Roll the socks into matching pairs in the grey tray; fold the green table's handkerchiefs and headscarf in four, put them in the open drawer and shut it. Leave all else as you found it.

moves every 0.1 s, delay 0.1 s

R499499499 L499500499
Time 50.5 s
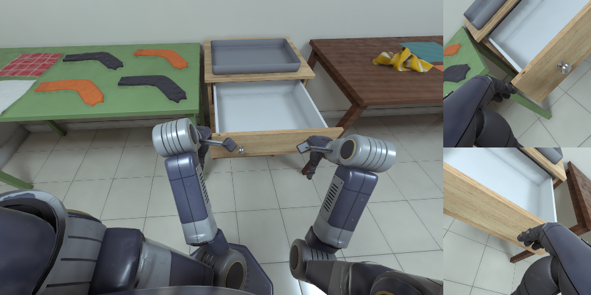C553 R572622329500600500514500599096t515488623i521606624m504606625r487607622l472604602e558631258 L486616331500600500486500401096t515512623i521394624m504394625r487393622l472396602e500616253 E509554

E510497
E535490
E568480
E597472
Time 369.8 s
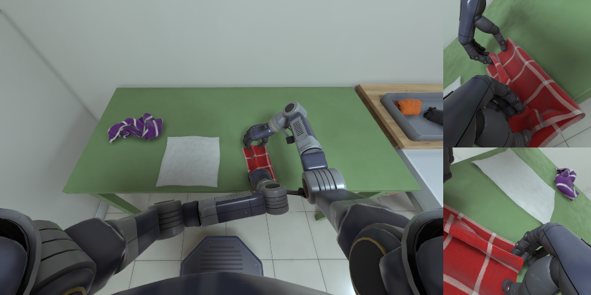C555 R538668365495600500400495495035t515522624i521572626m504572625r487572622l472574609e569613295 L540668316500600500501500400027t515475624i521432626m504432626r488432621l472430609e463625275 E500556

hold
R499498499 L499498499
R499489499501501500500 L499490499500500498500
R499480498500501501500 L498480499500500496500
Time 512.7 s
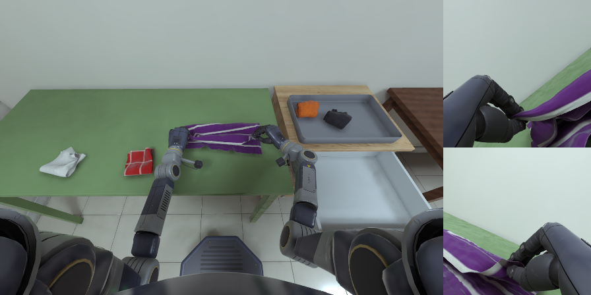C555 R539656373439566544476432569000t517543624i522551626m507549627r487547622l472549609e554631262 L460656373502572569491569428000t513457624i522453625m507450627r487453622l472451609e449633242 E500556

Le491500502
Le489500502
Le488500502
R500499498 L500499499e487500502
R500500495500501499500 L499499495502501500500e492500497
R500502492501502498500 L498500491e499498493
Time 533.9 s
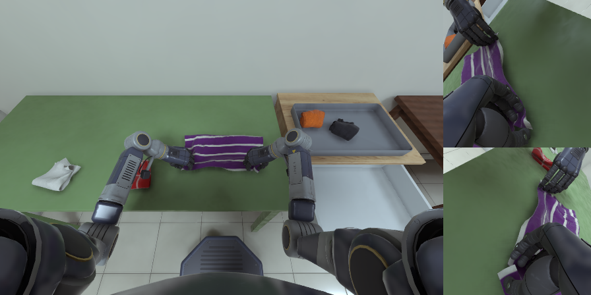C555 R536670338499600507400499499023t515527624i520567626m504563625r487561622l472564609e556631265 L459670339502599514400502499020t515471624i521432625m504440626r487437621l472433609e420626261 E500556

Rt500504500i501495500m500495500r500494500l500495500 Lt500495500i500505500m500506499r500505500l500505500
Rt500504500i500494500m500495500r500494499l501495500 Lt500495500i500505500m500506499r500505500l500505500
Rt500504500i500493500m500495500r500494499l501495500 Lt500495500i500506500m500506500r500505500l500505500
Rt500505500i500492499m500494500r500494500l500495500 Lt500494500i500506500m500505500r500505500l500505500
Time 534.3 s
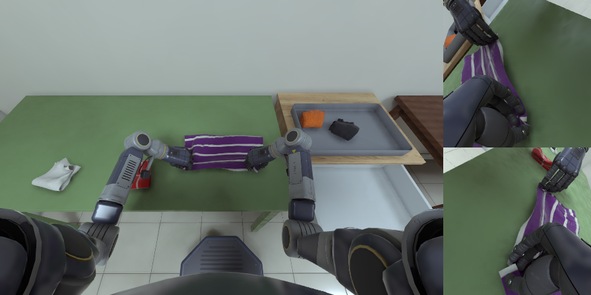C555 R536670338499600507400499499013t515532624i521563626m504557626r487554622l472558609e556631265 L459669339502599514400502499009t515466625i521436626m504448625r487443622l472439609e420626261 E500556

Rt500505500i500491499m500494500r500495500l500495500 Lt500494500i500502500m500505500r500505500l500505500
Rt500505500i500491499m500494500l500495500 Lt500492499i500501499r500505500l500505500
Rt500505500i500491499m500495500l500496500 Lt500492499r500505500l501505500
Rt500505500i500490498 Ll501505500
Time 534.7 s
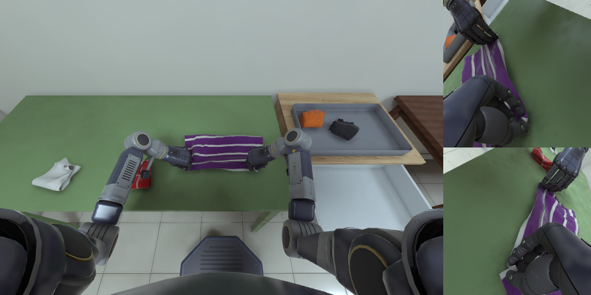C555 R536669338499600507400499499002t515537624i521558627m504550626r487547622l472552609e556631265 L459669339502599514400502499001t515461625i521438626m503453626r487449622l472445609e420626261 E500556

Rt500506500i499490497 Lt500494499l500504500
Rt500508499i499494498 Lt501493497i500504499m501503498r500499500l500501500
Rt501510497i499490497m501496498 Lt502481492i500511497m501506497
Rt502522491i498484494m501492496 Lt504471484i500517494m502509494
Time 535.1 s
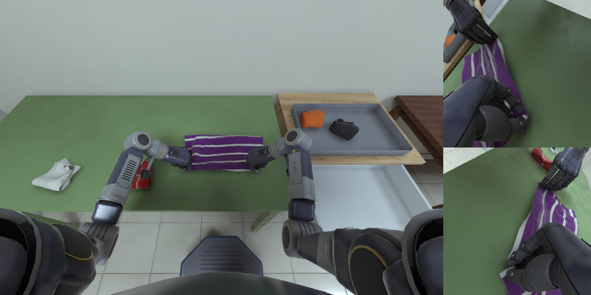C555 R536669338499600508400499499000t515539626i522554627m504549627r487547621l472549609e556631265 L459669339502599514400502499000t515457625i521437626m503452626r487453622l472450609e420626261 E500556

Rt504533483i497477490m501489493 Lt504470483i499518493m501510494
R501502499t504534481i497477489m501488493 Lt503473484
Rt504533482 L500502499
Rt503532483
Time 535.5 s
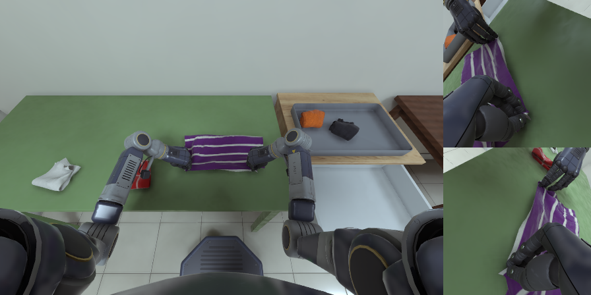C555 R536670338500600508400500499000t517543624i522552626m507549626r487547621l472549609e556631265 L459669339502599514400502499000t518451622i521438625m507455625r487451622l472450609e420626261 E500556

hold
hold
Rt503531483i497479490 L501501499
R502502499
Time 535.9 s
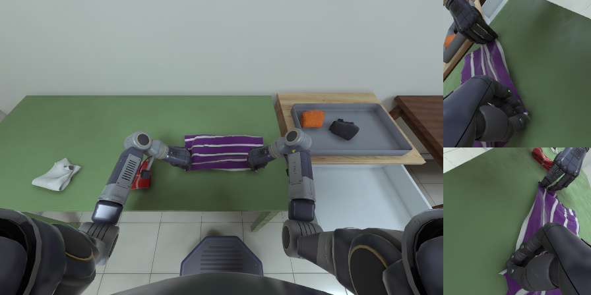C555 R536670338500600508400500499000t516543624i522551626m506549626r487547621l472549609e555631265 L459670339502599514400502499000t518451622i521438625m507455625r487451622l472450609e420626261 E500556

Ri497479490
L501502499
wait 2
L501501499e497499500
hold
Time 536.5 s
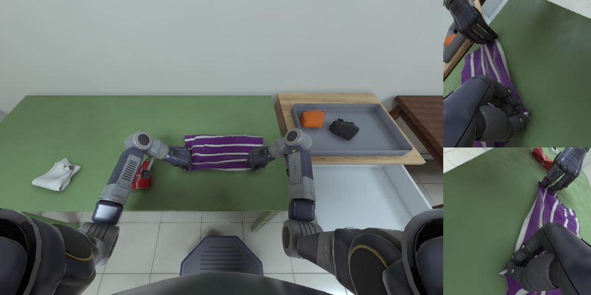C555 R537670338500600508400500499000t516543624i521551626m506549626r487547621l472549609e556631265 L460670339502599514400502499000t518451622i521438625m507455625r487451622l472450609e420626261 E500556

hold
hold
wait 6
R502496499501500500500 L501496500
R502491500502500500500 L501491501
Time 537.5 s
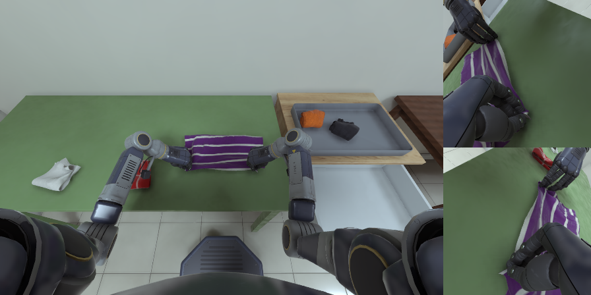C555 R537669338500600508400500499000t516543624i521551626m506549626r487547621l472549609e556631265 L460669339502599514400502499000t518451622i521438625m507455625r487451622l472450609e420626261 E500556

R501486501503500500500 L501486502
R500483501503500500500 L500483502501500500500
R500482502504500500500 L500482503502500501500
R500483504504500500500 L501483505502500501500
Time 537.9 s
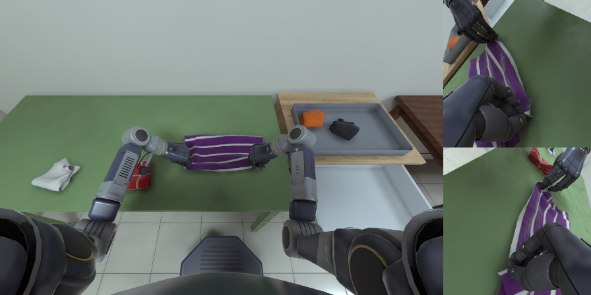C555 R537663339500599512400500499000t516545623i522552626m506549626r487547621l472549609e556631264 L460663340501599515400501499000t518451622i521438625m507455625r487451622l472450609e418625262 E500556

R500486504504500500500 L501486506502500501500
R500489504503500500500 L501489505
R500494502502500500500 L500493503501500500500
hold
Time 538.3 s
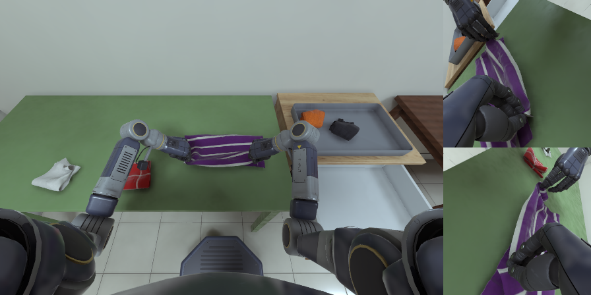C555 R537658341500599517400500499000t516546623i522552626m506549626r487547621l472549609e556631265 L460657343500599517400500499000t518451622i521438625m507455625r487451622l472450609e417623265 E500556

hold
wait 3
L500501498
hold
hold
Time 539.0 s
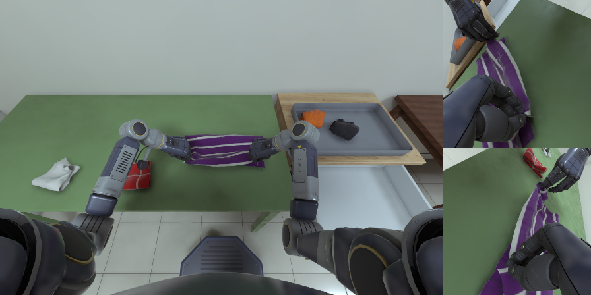C555 R537657341500598518400500499000t516546623i522552626m506549626r487547621l472549609e556631265 L460657343500599517400500499000t518451622i521438625m507455625r487451622l472450609e417623265 E500556

hold
R500493502501500500500 L500492504501500500500
R500486506 L500484508502500500500
R500483509502500500500 L500480510502500500500
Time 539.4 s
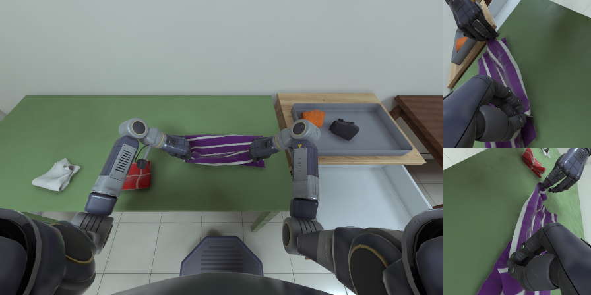C555 R537655342500598518400500499000t516546623i522552626m506549626r487547621l472549609e556631266 L460655344500598518400500499000t518451622i521438625m507455625r487451622l472450609e416623266 E500556

R500483511503500500500 L500479512502500500500
R500482512503500500500 L500478515503500500500
R500481514502500500500 L500478517503500500500e491486519
R500481516503500500500 L500479519503500500500
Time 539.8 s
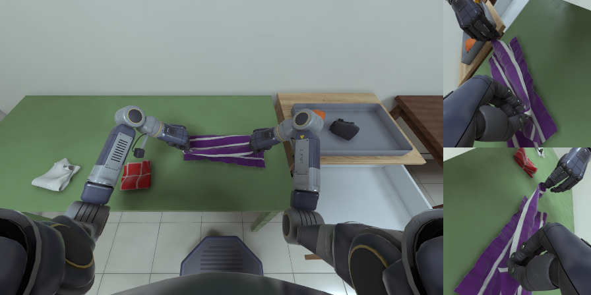C555 R537648348500598522400500499000t516546623i522552626m506549626r487547621l472549609e556629272 L459646350500598522400500499000t518451622i521438625m507455625r487451622l472450609e414619272 E500556

R500482518504500500500 L500479520503500500500
R500482520504500500500 L499480523504500500500
R500481523504500500500 L499480526505500500500
R500482525505500500500e498488522 L500481528505500500500
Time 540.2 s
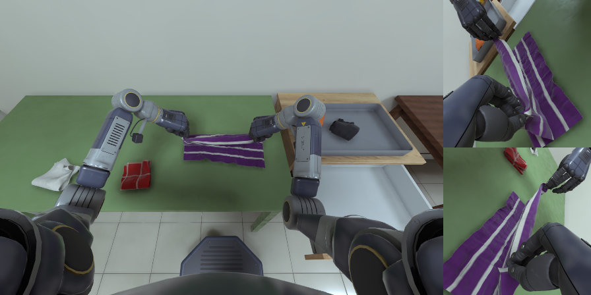C555 R536639357500596527400500499000t516546623i522552626m506549626r487547621l472549609e557625280 L459637361500596527400500499000t518451622i521438625m507455625r487451622l472450609e411612281 E500556

R500484526505500500500 L499483530505500500500
R499488526505500500500 L499488530505500500500
R499492526505500500500 L499492530505499500500
R500496525505500500500 L499496529504499500500
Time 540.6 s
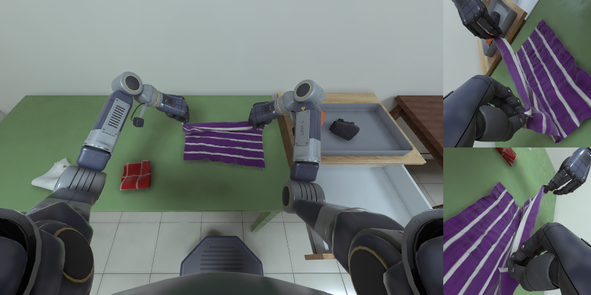C555 R536633369500594533400500499000t516546623i522552626m506549626r487547621l472549609e557620289 L458631375500594533400500499000t518451622i521438625m507455624r487451622l472450609e412605290 E500556

R500499525504500500500 L499499528504500500500
R499500524504500500500 L499502527504500500500
R499500523505500501500 L499503526505500500500
R499501521504500500500 L499504524504500500500
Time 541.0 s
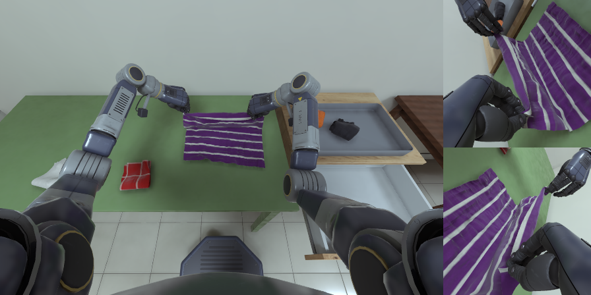C555 R535633381500592539400500499000t516546623i522552626m506549626r487547621l472549609e557615295 L458631388500592538400500499000t518451622i521438625m507455624r487451622l472450609e415599298 E500556

R499501519504500500500 L499505522504500500500
R498501517 L500506520m498507496
R499501514503501500500 L500506517503500501500
R500500508 L500504509
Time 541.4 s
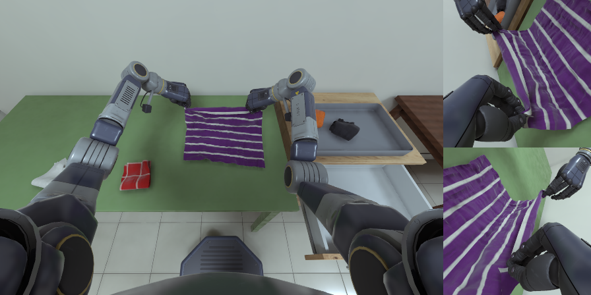C555 R534634390499590543400500499000t516546623i522552626m506549626r487547621l472549609e558610300 L457633399500590543400500499000t518451622i521438625m507455624r487451622l472450609e420594304 E500556

R500500501501500500500
hold
hold
L500499498
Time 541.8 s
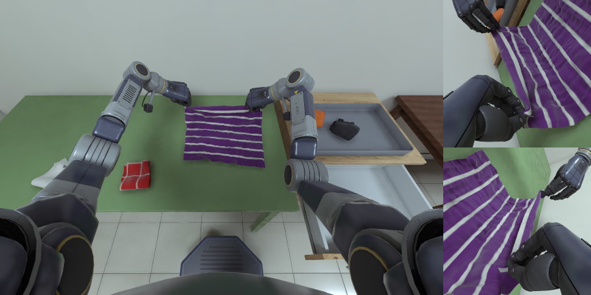C555 R534634392500590544400500499000t516546623i522552626m506549626r487547621l472549609e557609300 L457634400499590544400500499000t518451622i521438625m507455625r487451622l472450609e422593305 E500556

hold
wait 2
L500498498
hold
hold
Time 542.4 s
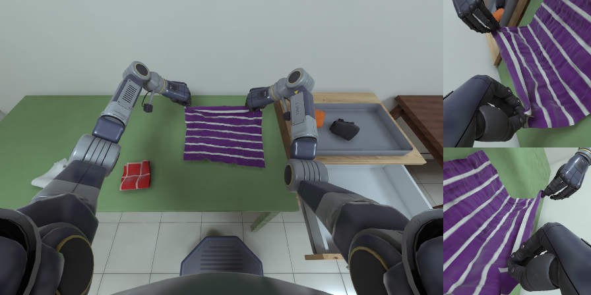C555 R534634392500590544400500499000t516546623i522552626m506549626r487547621l472549609e557609300 L457634400499590544400500499000t518451622i521438625m507455625r487451622l472450609e422593305 E500556

L501499499
R501499496 L501499495499500500500e498497501
R501499489499501500500 L501499489498501500500
R501500484497501500500 L501499484498501500500
R502500481497501500500e496507493 L501500481498501500500
